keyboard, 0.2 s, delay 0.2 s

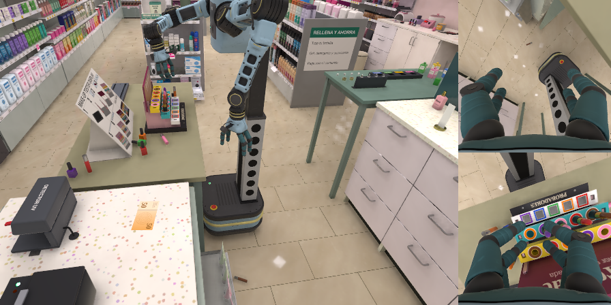R -305 501 1379, 24 97 -4, -14 -1 -99, 27, tips 18 -21 131, 19 21 131, -19 22 131, -19 -21 131. L 44 625 926, 0 100 0, -76 0 65, 100, tips 18 58 131, 19 -58 131, -19 -57 131, -19 58 131. Base. Camera 1610, 2 58 81, 100 -3 0

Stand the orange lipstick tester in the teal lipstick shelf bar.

R> a31 r20 w26 e4 x1
